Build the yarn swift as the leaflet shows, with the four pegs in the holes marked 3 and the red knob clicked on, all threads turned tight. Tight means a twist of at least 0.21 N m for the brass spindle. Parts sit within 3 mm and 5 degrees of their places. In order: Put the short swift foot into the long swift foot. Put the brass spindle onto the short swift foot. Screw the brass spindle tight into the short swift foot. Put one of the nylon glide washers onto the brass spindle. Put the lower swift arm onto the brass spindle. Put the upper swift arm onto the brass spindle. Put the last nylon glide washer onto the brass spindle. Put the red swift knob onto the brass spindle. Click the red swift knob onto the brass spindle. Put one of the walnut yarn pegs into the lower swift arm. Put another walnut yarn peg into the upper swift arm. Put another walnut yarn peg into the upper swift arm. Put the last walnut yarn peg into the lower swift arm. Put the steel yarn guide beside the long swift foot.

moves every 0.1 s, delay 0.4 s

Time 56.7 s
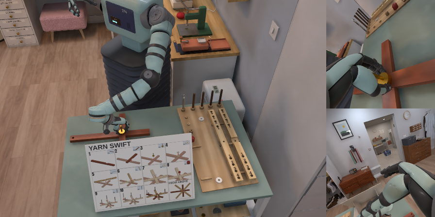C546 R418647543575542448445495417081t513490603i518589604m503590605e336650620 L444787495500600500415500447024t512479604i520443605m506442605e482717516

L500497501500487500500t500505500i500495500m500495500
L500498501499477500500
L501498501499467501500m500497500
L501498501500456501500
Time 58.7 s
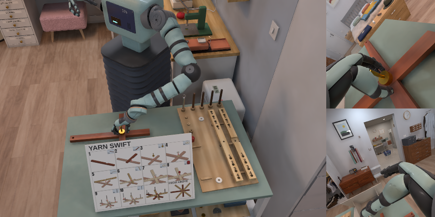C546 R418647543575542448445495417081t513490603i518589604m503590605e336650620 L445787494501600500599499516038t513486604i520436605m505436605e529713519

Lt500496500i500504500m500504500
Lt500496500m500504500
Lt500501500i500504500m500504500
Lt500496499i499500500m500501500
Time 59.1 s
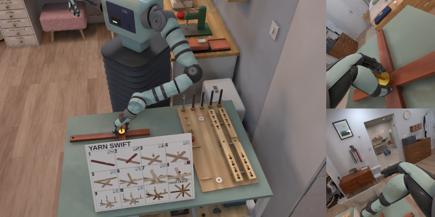C546 R418647543575542448445495417081t513490603i518589604m503590605e336650620 L445787495500600500589500545030t513482604i520439605m505440605e532717524

L500500502t501490498i499502500m500503499
L500502502500502500500t501484496i499505499m500505498
L500501502500509500500m500506497
L500500502500517500500t502485496i500507498m499507497
L500501502501526500500
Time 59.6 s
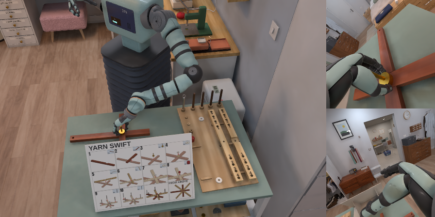C546 R418647543575542448445495417081t513490603i518589604m503590605e336650620 L444787494500600500589500545026t513480604i520442605m506443605e532718524

L500500501501533499500m500507498e487484486
L501500500500535499500
L500500501500536500500
L500499501500536501500
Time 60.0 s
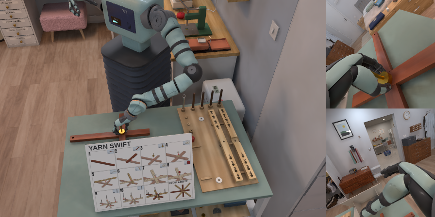C546 R419647543575542448445495417081t513490603i518589604m503590605e336650620 L445788495500600500596500528023t513478604i520442605m505443604e531715522

L500499501501537501500
L500499502501537500500t499486496
L500499502500536499500
L500499502500536499500
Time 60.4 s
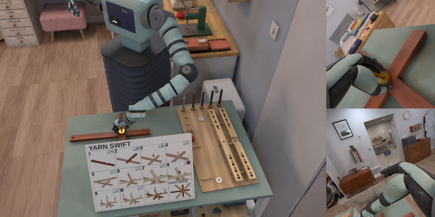C546 R418647544575542448445495417081t513490603i518589604m503590605e336650620 L444788495501600499597499476023t514478604i520442605m505443604e525712518

L500499501500536500500
L500499501500536500500
L501499501500536499500
L501499501500536499500
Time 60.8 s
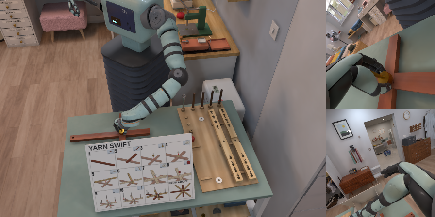C546 R418647543575542448445495417081t513490603i518589604m503590605e336650620 L444788495500600500571500429023t513478604i520442605m506443605e515716516

L500499501499536499500
L500499501499536499500
L500499501500536499500e470496502
L500499501500536499500
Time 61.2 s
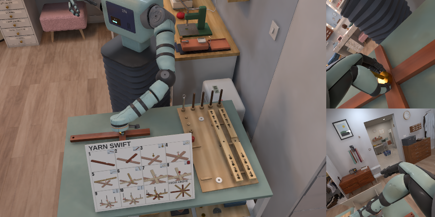C546 R418647543575542448445495417081t513490603i518589604m503590605e336650620 L444788495499600500523501403023t513478604i520442605m506443605e500716514

L501499501499536500500
L501499501499535500500
L501499501500534499500
L500499501500530499500
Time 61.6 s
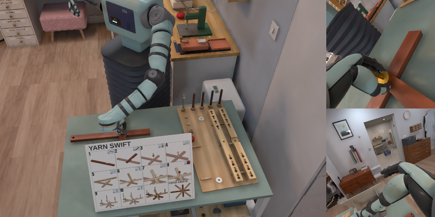C546 R418647544575542448445495417081t513490603i518589604m503590605e336650620 L444788495500600500469500405023t513478604i520442605m506443605e488715514

L500499501500524500500t501491498i499505499m500505499
L500499501500516500500t500497500i500502500m500502500
L500499501499510500500t500501500i500499500m500499500
L500498501499505500500t500501500i500499500m500499500
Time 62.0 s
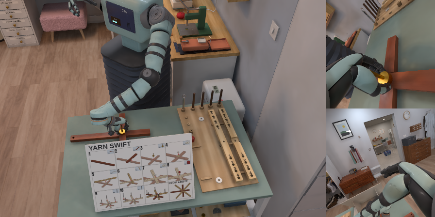C546 R418647544575542448445495417081t513490603i518589604m503590605e336650620 L444788495500600500426500433023t513478604i520442605m506443605e482715515

L501497501500501500500t500502500i500498500m500498500
L500497501500496500500t500502500i500498500m500497500
L500497501500490500500t500506500i500495500m500495500
L500497502500480500500i500497500m500495500
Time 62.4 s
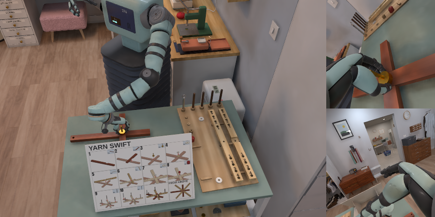C546 R418647544575542448445495417081t513490603i518589604m503590605e336650620 L444788495500600500413500451026t513479604i521440605m506442605e482716515

L501498502500469500500
L501498501500458501500
L501498501500450501500
L501499501500447500500
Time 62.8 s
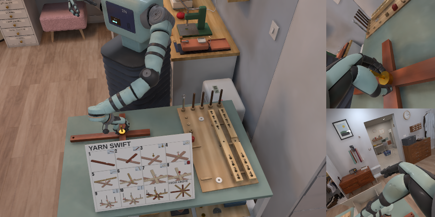C546 R418647543575542448445495417081t513490603i518589604m503590605e336650620 L444787495500600500418500442033t513483604i520437605m506438605e482715515

L501499500500446500500
L501498501500446501500i500499500e542500498
L501498501500446501500
L501499501499446501500
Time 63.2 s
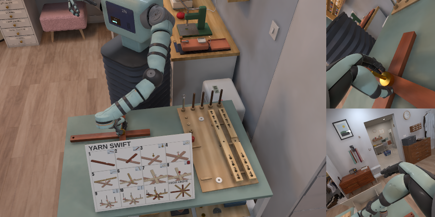C546 R418647543575542448445495417081t513490603i518589604m503590605e336650620 L444787495500600500471500404037t513486604i520436605m506435605e486715514

L501498501499446501500
L501498501500446501500e545494509
L501499501500447502500
L500499501499452501500
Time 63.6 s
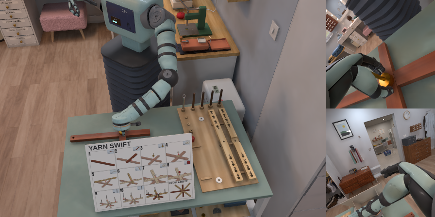C546 R418647543575542448445495417081t513490603i518589604m503590605e336650620 L444787495501600500550499414038t513486604i520435605m506435605e503715513

L500498502499458501500
L500498503499462501500
L499498504499466502500
L499497503499471502500t500495500i500505500m500505500
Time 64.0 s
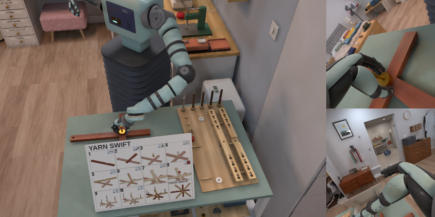C546 R418647543575542448445495417081t513490603i518589604m503590605e336650620 L445787495502600500597498476038t513486604i520435605m506435605e523713517

L500497501499479501500
L500498500499488500500i499505500m500505500
Lt500496500i499505500m500505500
Lt500496500i500505500m500505500
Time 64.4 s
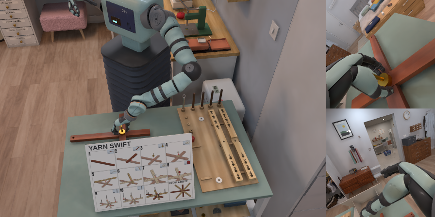C546 R418647543575542448445495417081t513490603i518589604m503590605e336650620 L444787495501600500595499531038t513486604i520435605m506435605e529710519

Lt500501500i500505500m500505500
Lt499500500i500501500m500501500
L500499502t500494499i499502499m500502499e501506504
L500499502t501487497i499504499m500504498e502516510
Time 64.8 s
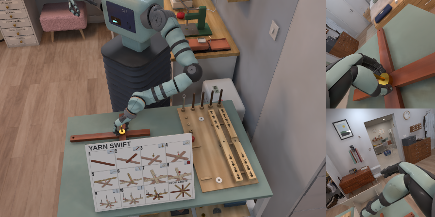C546 R418647543575542448445495417081t513490603i518589604m503590605e336650620 L445787495500600500589500545027t513481604i520442605m506442605e531715522

L500499502t501483496i499506498m499507497e503523515
Le501526518
Li499507498m500508497e499527520
Lt502485496e498520516
hold
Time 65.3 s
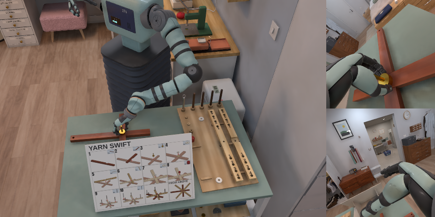C546 R418647543575542448445495417081t513490603i518589604m503590605e336650620 L444787495500600500589500545025t513481604i520444605m506443605e532718524

hold
hold
L500500501
L500501502500501500500
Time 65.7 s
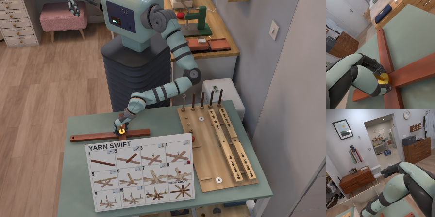C546 R418647543575542448445495417081t513490603i518589604m503590605e336650620 L444787495500600500589500545023t513479604i520444605m506444605e532728531

L500501502500508500500
L500501501500516500500
L500501502501525500500
L500501501501532499500e491486484
L500501501500535500500
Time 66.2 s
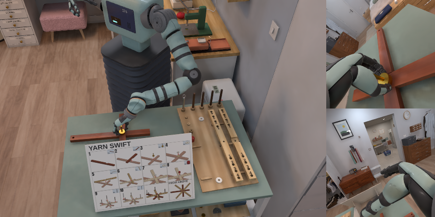C546 R418647543575542448445495417081t513490603i518589604m503590605e336650620 L444787495500600500590500545023t513479604i520444605m506444605e532728532

L500500501500536500500
L500500501501537500500
L500500501501537500500
L500500501500536500500
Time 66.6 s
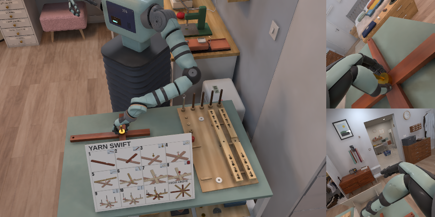C546 R418647543575542448445495417081t513490603i518589604m503590605e336650620 L444787495501600500599499511023t514479604i520444605m506444605e530722526

L500500501500536500500
L500500502500536500500t498485496m499506498
L500500501500536499500
L499500501500536499500
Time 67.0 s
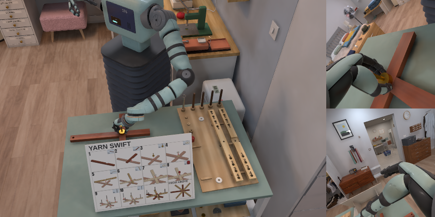C546 R418647543575542448445495417081t513490603i518589604m503590605e336650620 L444787495500600500591500458023t515479604i520444605m506444605e521722521

L499500501500536499500
L499500501500537499500
L499499501500537499500
L499499501500536500500
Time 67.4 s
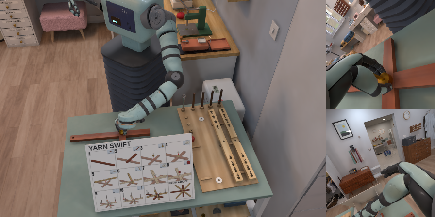C546 R418647543575542448445495417081t513490603i518589604m503590605e336650620 L445787495500600500556500417023t514479604i520444605m505444605e508721517

L499500502500536500500
L500500502500536499500
L500499502500536499500
L499499502500537499500t497486496
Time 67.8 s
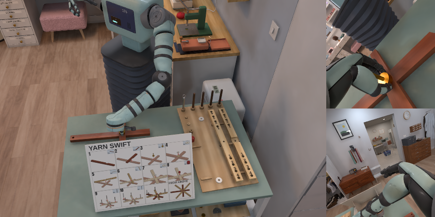C546 R418647543575542448445495417081t513490603i518589604m503590605e336650620 L445787495500600500504500400023t514479604i520444605m505444605e494720515

L500499502499536500500
L500499502499531500500
L500500501500525499500t498489498i500505499m501505499
L500499501500518499500t500496500i500502500m500502500
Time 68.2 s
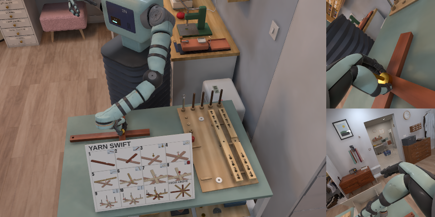C546 R418647543575542448445495417081t513490603i518589604m503590605e336650620 L444787495500600500453500412023t514479604i520444605m505444605e485719516

L500499502500511500500t501500500i500499500m499500500
L500499502500506500500t501501500i499499500m499499500
L501498501500501500500t500502500i500498500m500498500
L501497501500496500500t500502500i500497500m500497500
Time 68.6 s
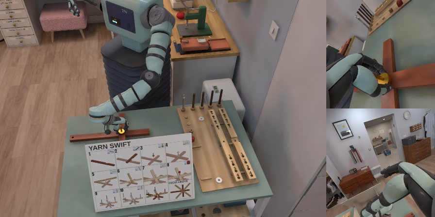C546 R418647544575542448445495417081t513490603i518589604m503590605e336650620 L444788495500600500418500442023t513479604i520444605m505444605e482719517

L501497501500491500500t500505500i500494500m500494500
L501497501500482500500m501494500
L501498501500471500500t499503500i500496500
L501498501500459500500
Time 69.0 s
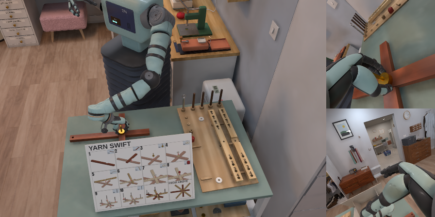C546 R418647543575542448445495417081t513490603i518589604m503590605e336650620 L444787495500600500413500451027t514481604i520442605m504442605e483720517

L501498501499451501500
L500499501499447501500
L501499501500446501500
L501498501500446501500
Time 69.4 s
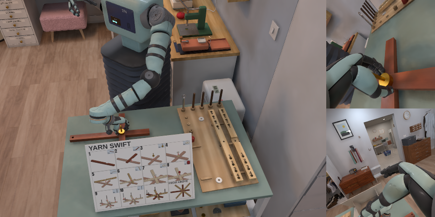C546 R418647544575542448445495417081t513490603i518589604m503590605e336650620 L444787495500600500429500429037t513486604i520437605m505436605e483719516

L501498501500446501500
L501499501500446501500
L501499501500446501500e548502510
L501498501500446501500
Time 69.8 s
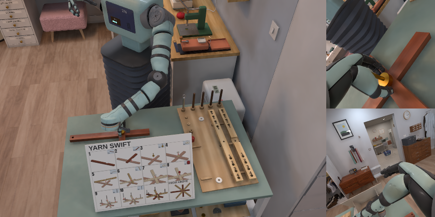C546 R418647543575542448445495417081t513490603i518589604m503590605e336650620 L444787495500600499499499400038t513486604i520436605m505436605e493719515

L501498501499446501500
L501499501499446501500
L500499502499448502500e528498512
L499498503499456502500
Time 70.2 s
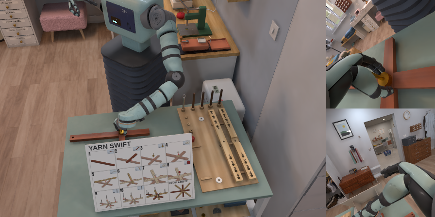C546 R418647543575542448445495417081t513490603i518589604m503590605e336650620 L444787495501600500573499431038t513486604i520436605m505436605e514721519

L499497503499465502500t500496500i500503500m500503500
L499497502499475501500t500494500i500505500m500505500
L500498501499485500500t500494500m500505500
L500499502499493500500t500495500i500505500m500505500
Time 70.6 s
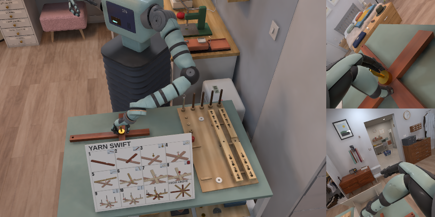C546 R418647543575542448445495417081t513490603i518589604m503590605e336650620 L445787495502600500600498505038t513486604i520436605m505436605e529720524

Lt500496500i501500500m500505500
Lt500496500i500499500m500505500
Lt500498499i500502499m500501499
Lt501493498i499505499m500503498
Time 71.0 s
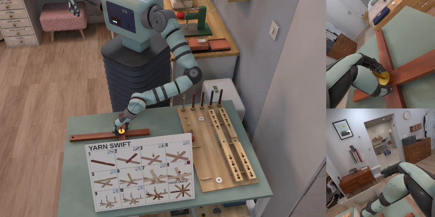C546 R418647543575542448445495417081t513490603i518589604m503590605e336650620 L445787495500600501590499544029t513481605i520439605m505440605e532724528

Lt501493498m500504498
L500499501t501491498i499506499m500505498
L500500501
L500501502500504500500t500491498m500505499
L500501502500512500500t500490498m500505499
L500500501500521500500t501489497i499506499m500506498e496487488
L500500501500529500500t501487497i499507499m500507498
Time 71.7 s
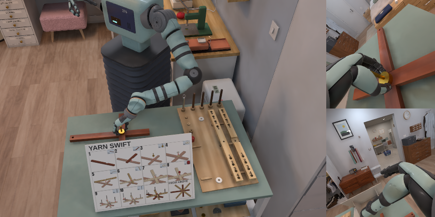C546 R418647543575542448445495417081t513490603i518589604m503590605e336650620 L444787495500600500589500545024t513478604i520441605m505442605e532725529

L501500501500534499500
L501500501501536499500e484497490
L500500501501537500500
L500500502500537501500
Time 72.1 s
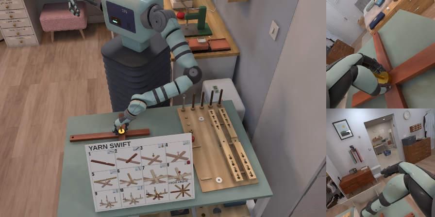C546 R418647543575542448445495417081t513490603i518589604m503590605e336650620 L444787495500600500596500529023t512478604i520441605m505442605e532721526

L500500502500536500500
L500500501501536500500
L500500501500536500500
L500500502500537499500
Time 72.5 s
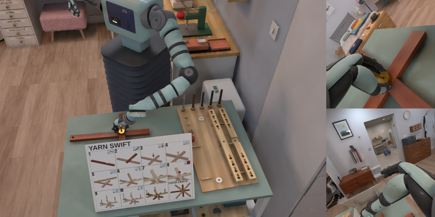C546 R418647543575542448445495417081t513490603i518589604m503590605e336650620 L444787495501600500597499477023t513477604i520442605m505442605e526719521

L500500502500537499500
L500500502500536499500
L501499501500536499500
L501499501500537499500
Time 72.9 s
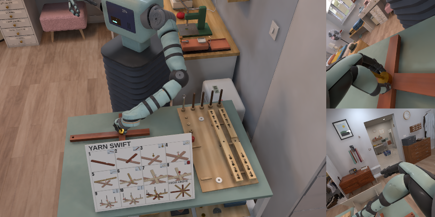C546 R418647543575542448445495417081t513490603i518589604m503590605e336650620 L444787495499600500572501430023t513477604i520442605m505442605e514720518

L501500501499537500500
L500499502499536500500
L501499502500536499500
L501499501500536499500
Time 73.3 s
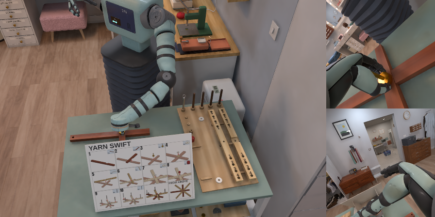C546 R418647543575542448445495417081t513490603i518589604m503590605e336650620 L444787495500600500525500403023t512478604i520442605m505443605e499719515

L500499501500536499500
L500499501500537500500
L500499501500533500500
L500499501499528500500
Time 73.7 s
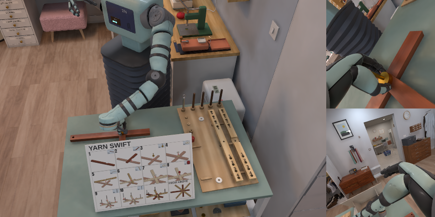C546 R418647544575542448445495417081t513490603i518589604m503590605e336650620 L444788495500600500471500404023t513478604i520442605m505443605e488718515

L501499500499521500500t500493498i500503499m500503499
L501499500500514500500t499500500i500501500m500501500
L500499501500509500500t500501500i500499500m500499500
L500498501t500502500i500498500m500498500
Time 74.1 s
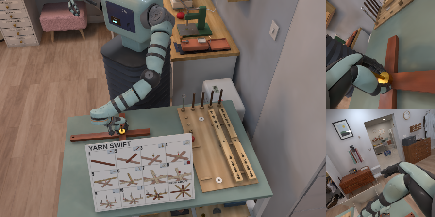C546 R418647544575542448445495417081t513490603i518589604m503590605e336650620 L444788495500600500427500432023t513478604i520442605m505443605e483718516

L500497501500498500500t500502500i500498500m500498500
L500497501500494500500t500503500i500497500m500497500
L500497501500487500500t500506500i500495500m500494500
L500497502500476500500i500496500m500495500
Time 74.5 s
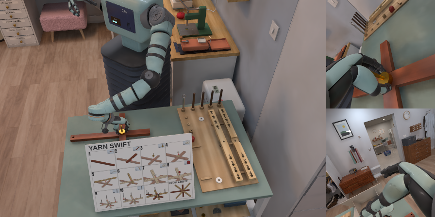C546 R418647544575542448445495417081t513490603i518589604m503590605e336650620 L444788495500600500413500451025t513479605i520441606m505442605e483719516

L500498502500465500500
L501499501500455500500
L501499501500448500500
L501498501500446501500
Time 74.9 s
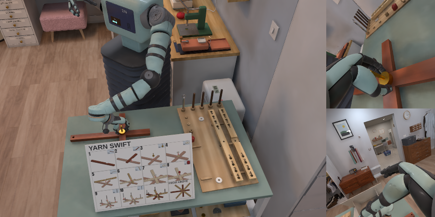C546 R418647543575542448445495417081t513490603i518589604m503590605e336650620 L444787495500600500418500443032t513482605i520438606m505438605e483718516

L501499501500446501500e538502498
L501499501500446501500
L501498501500446501500
L501498501500446501500
